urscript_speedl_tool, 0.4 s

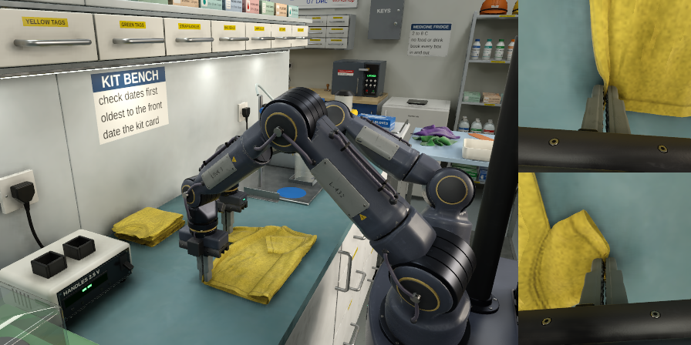R -90 553 1055, 0 100 0, -90 0 43, 3. L -127 553 815, 0 100 0, 90 0 -44, 3. Base. Camera 567, 0 33 94, 100 -1 0

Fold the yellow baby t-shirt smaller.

speedl(in_tool([0.001, -0.006, 0.000, -0.01, 0.00, 0.00]), a=5) # right
rq_move(255) # right
speedl(in_tool([0.000, 0.005, 0.000, 0.00, 0.00, 0.00]), a=5) # left
rq_move(242) # left
set_base([0.000, 0.000, 0.000])
